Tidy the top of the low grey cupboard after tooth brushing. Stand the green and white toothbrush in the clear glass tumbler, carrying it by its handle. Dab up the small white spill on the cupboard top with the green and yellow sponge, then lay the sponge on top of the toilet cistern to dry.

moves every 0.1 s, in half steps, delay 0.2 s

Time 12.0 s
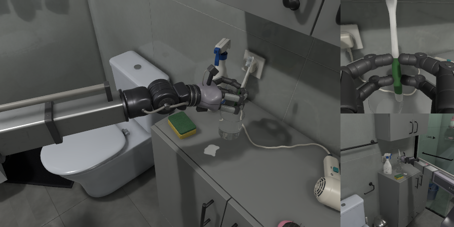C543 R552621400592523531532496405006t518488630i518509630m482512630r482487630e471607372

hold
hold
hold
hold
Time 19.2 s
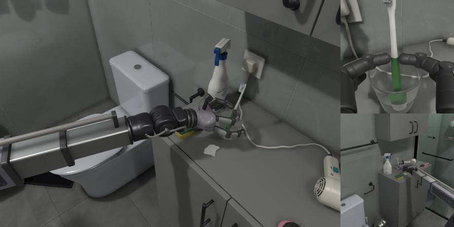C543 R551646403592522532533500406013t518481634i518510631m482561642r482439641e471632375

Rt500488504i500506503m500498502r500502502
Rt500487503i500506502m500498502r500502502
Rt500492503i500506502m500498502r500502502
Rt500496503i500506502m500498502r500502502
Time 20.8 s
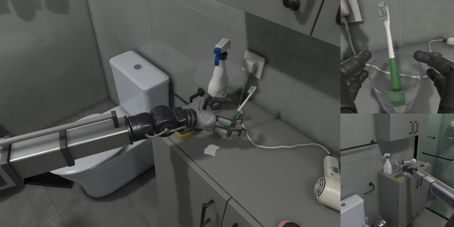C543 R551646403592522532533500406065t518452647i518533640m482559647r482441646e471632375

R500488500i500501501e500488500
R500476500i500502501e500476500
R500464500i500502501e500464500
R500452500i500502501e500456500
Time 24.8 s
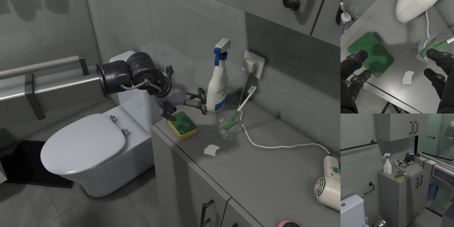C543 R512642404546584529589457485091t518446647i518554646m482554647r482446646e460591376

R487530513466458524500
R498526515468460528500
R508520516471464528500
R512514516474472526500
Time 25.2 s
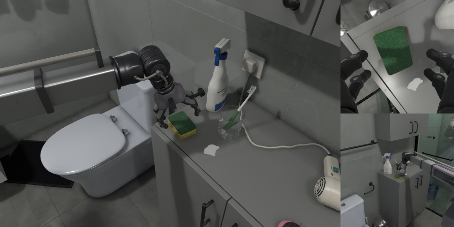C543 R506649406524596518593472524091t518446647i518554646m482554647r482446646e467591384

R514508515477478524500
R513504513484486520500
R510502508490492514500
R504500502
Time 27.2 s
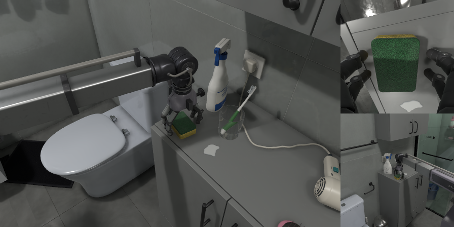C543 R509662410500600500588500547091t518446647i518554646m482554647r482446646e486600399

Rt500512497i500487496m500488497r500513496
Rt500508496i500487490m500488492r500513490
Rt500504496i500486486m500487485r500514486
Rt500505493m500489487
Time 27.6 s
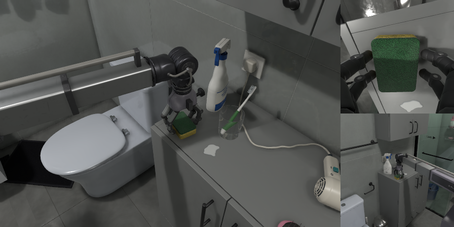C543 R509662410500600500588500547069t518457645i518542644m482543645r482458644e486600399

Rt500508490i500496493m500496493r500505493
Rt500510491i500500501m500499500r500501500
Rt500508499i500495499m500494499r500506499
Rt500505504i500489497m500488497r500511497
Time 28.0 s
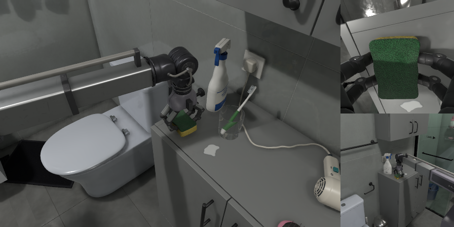C543 R509662410500600500588500547054t518463636i518533632m482535632r482466632e486600399

Rt500506503i500485494m500484495r500515495
Rt500506499i500487494m500487494r500513494
R504500495500492500500t500508494i500488496m500488495r500513495
R510500489500480500500t500507492
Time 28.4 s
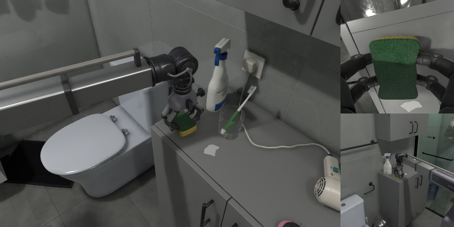C543 R509662410500600500588500547044t518467639i518528630m482528631r482471631e486600399

R517500482500466500500t500505494i500493499m500493498r500508498
R522500474500452500500t500502496i500496500m500495499r500506499
R526500469500444500500t500501498i500498501m500497500r500504500
R526500467500442500500t500500498i500498500m500498500r500503500
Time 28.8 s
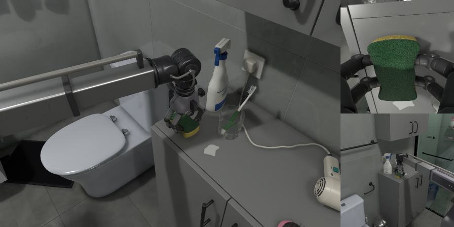C543 R511662407500600500578500563038t518470632i518524629m482525629r482475629e488600397

R526500467499440498500i500499500r500503500
R523500466499440498500t500501499m500498499r500503499
R523500466500440500500r500503499
R523500466500442500500i500498499r500503499
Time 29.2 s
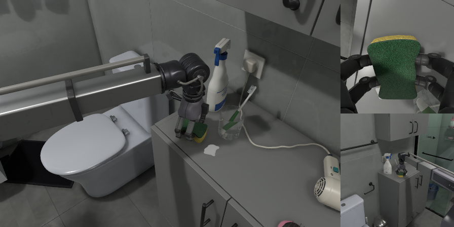C543 R517662400500600500544500590043t518467631i518527631m482528631r482473631e493600391

R525500465500440500500t500502499m500497499r500503499
R523500466498442501500
R527500464498440501500
R529500467499442498500
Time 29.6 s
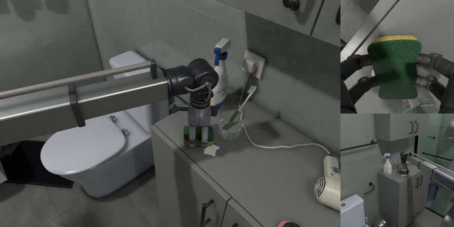C543 R522662393500600500503500600046t518466631i518528631m482529631r482471631e498600385

R527500471499446498500
R524500475500452500500
R522500479500460500500
R519500485500470500500
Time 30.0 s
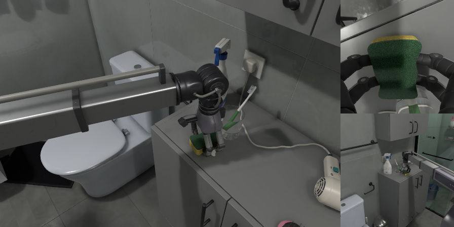C543 R527662386500600500463500593046t518467631i518529631m482529631r482471631e503600380

R513500491500480500500
R507500496
Rm500497499
hold
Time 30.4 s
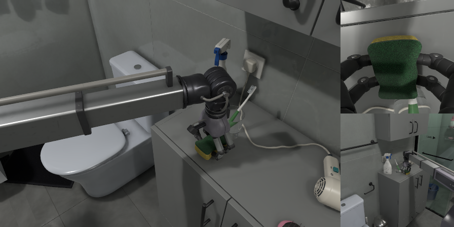C543 R531662383500600500445500584046t518467631i518529631m482529631r482471631e507600376

hold
R500504500m500496499
R500514500e501514502
R500524500m500495499e501524502
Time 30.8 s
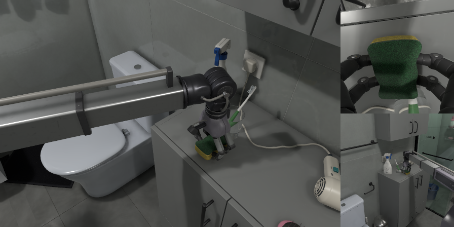C543 R531662383500600500446500584046t518466631i518529631m482530631r482471631e507600376

R500526500e501526502
R500518500e501518502
hold
hold
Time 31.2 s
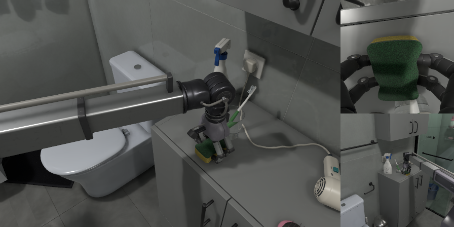C543 R531666383500600500446500584046t518466631i518528630m482530631r482471631e507604376

hold
hold
R500498500
R500486500e501486502
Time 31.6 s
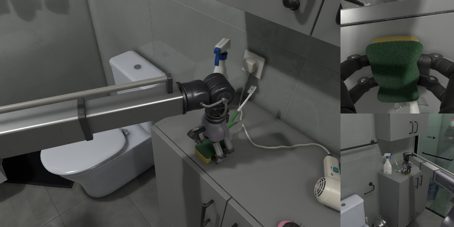C543 R531667383500600500446500584046t518466631i518528630m482530631r482471631e507605376

R500472500e501472502
R500464500e501464502
R500470500e501470502
hold
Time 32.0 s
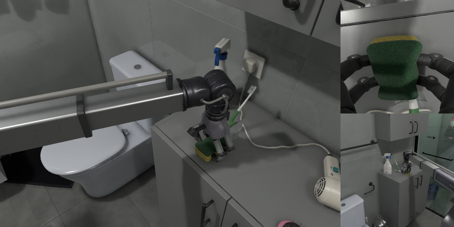C543 R531663383500600500446500584046t518466631i518528631m482530631r482470631e507602376

hold
hold
hold
R497500502500498500500
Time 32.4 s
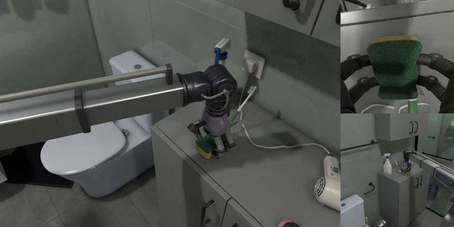C543 R531660383500600500446500584046t518466631i518528631m482530631r482470631e507599376

R476500522500492500500
R454500546500482500500
R439498575500474500500
R435500596500468500500
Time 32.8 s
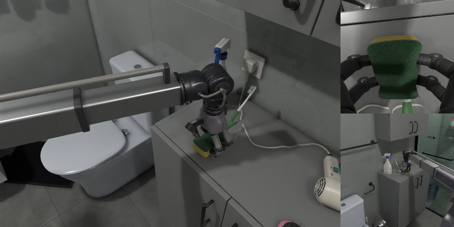C543 R528660386500600500442500582046t518466631i518528631m482530631r482470631e505599378

R440500614500462500500
R451500617500462500500m500496499
R458500620500462500500
R463500624500462500500
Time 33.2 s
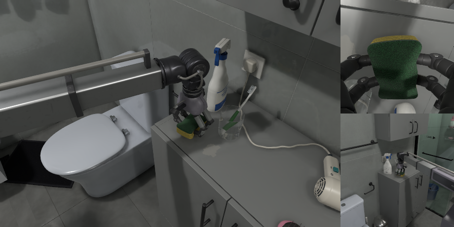C543 R515660407500600500424500565046t518466631i518529631m482530631r482470631e493599394

R467500623501464502500
R470500624501464502500
R468500625501464502500
R465500624501464502500
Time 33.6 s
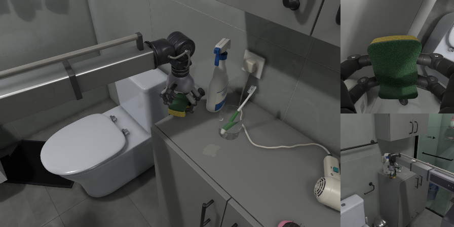C543 R507660433500600500409500542046t518466631i518529631m482530631r482470631e486599417

R464500625501464502500
R463500624501466502500
R461500622499466503500
R459500621499466503500
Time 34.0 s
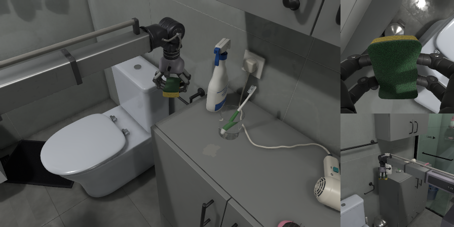C543 R500660459499600499401499517046t518466631i518529631m482530631r482470631e481599441

R455500623500464500500
R454500617500464500500
R453500616499464503500
R449500620499464503500
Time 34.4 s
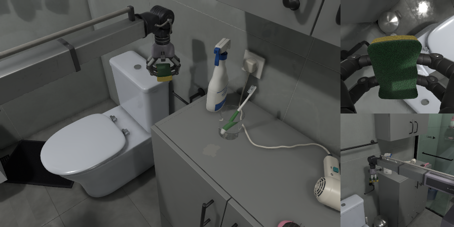C543 R490660485499600498400498491046t518466631i518529631m482530631r482470631e474599466

R446500620501464502500
R445500615503466501500
R449500610503466501500
R451500609502468499500
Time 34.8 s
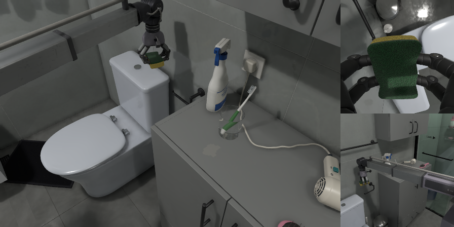C543 R479660510498600497406497465046t518466631i518529631m482530631r482470631e466599490

R455500600503470498500
R463500583503476498500
R474500564503482498500
R480500551503486498500
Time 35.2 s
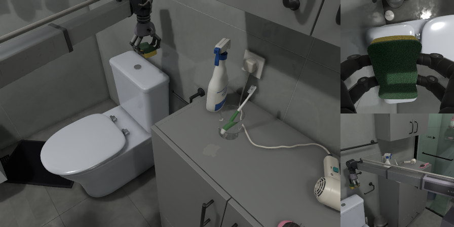C543 R469660532499600499417499445046t518466631i518529631m482530631r482470631e456599510

R489500528502492499500
hold
R500500500
hold
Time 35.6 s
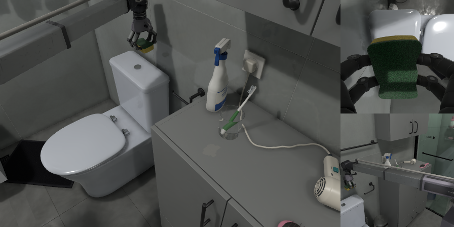C543 R466660541500600500422500438046t518466631i518529631m482530631r482470631e452599520

hold
R500508500e502508499
R500520500e502520499
R500534500e502534499
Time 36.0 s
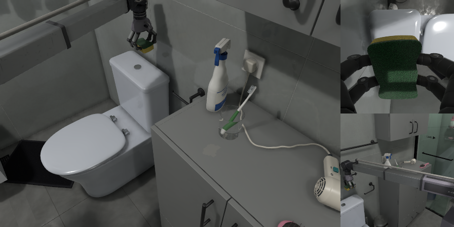C543 R466660541500600500422500438046t518466631i518529631m482530631r482470631e452599520

R500544500e502542499
R500554500e500546500
R500560500e501546502
R500558500e501546502
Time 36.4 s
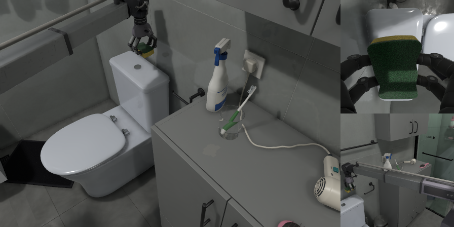C543 R466666541500600500422500438046t518466631i518529631m482530631r482470631e452605520

R500560500e500546500
R500560500e500544500
R500558500e500544500
R500558500e500546500
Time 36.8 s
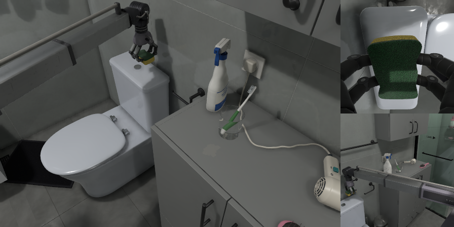C543 R466678541500600500422500438046t518466631i518529631m482530631r482470631e452615520

R500560500e500546500
R500560500e500546500
R500558500e500546500
R500554500e500544500
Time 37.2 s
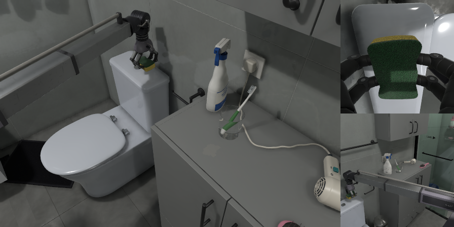C543 R466688541500600500422500438046t518466631i518529631m482530631r482470631e452625520

R500546500e500546500
R500530500e500530500
hold
hold
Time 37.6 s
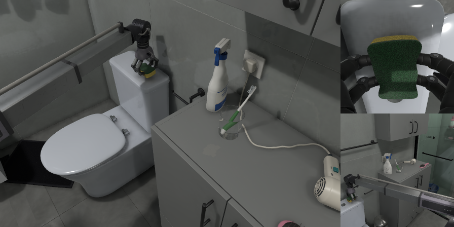C543 R466697541500600500422500438046t518466631i518529631m482530631r482470631e452635520

hold
hold
Rt500502500
Rt500501503i500499503m500498502r500502502
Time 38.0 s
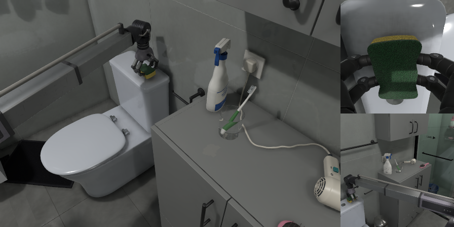C543 R466698541500600500422500438046t518466631i518529631m482530631r482470631e452636520

Rt500494511i500509511m500508510r500492510
Rt500488513i500514513m500517514r500483514
Rt500486511i500515511m500513511r500487511
Rt500489505i500515507m500513507r500486507
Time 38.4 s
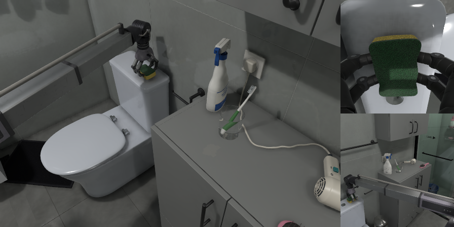C543 R466698541500600500422500438057t518462639i518535638m482536638r482465637e452636520

Rt500495502i500508503m500506502r500494502
Rm500503501r500497501
hold
hold
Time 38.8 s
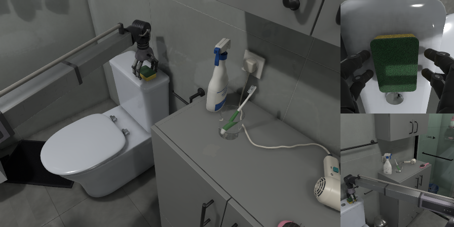C543 R466698541500600500422500438085t518450647i518551647m482550647r482450647e452636520

hold
hold
R500498500
R500490500e501490502
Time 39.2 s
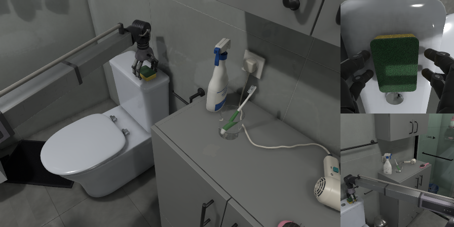C543 R466698541500600500422500438085t518450647i518550647m482550647r482450647e452636520

R500476500e501476502
R500460500e501464502
R500448500e501454502
R500440500e500454500
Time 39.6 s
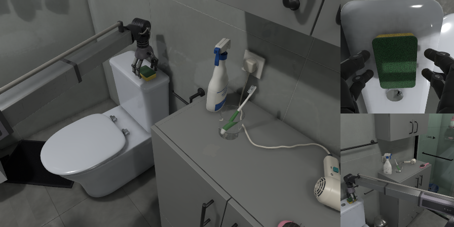C543 R466694541500600500422500438085t518450647i518550647m482550647r482450647e452634520

R500440500e500454500
R500440500e500454500
R500440500e500456500
R500442500e501454502
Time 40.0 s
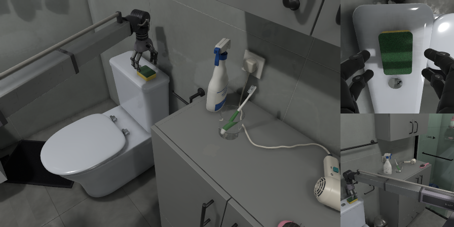C543 R466684541500600500422500438085t518450647i518550647m482550647r482450647e452624520

R500442500e501456502
R500442500e501454502
R500448500e501454502
R500458500e501458502
